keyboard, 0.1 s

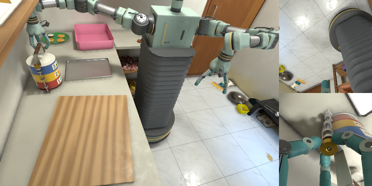R -558 522 891, -1 100 0, 62 0 -79, 23, tips 0 -16 144, 20 8 145, -19 10 146. L 438 495 640, 0 100 0, -98 0 -18, 142, tips 0 82 147, 71 -41 147, -71 -41 147. Base. Camera 732, 7 69 72, 99 -10 0

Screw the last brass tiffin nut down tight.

R> d1 e12 x17
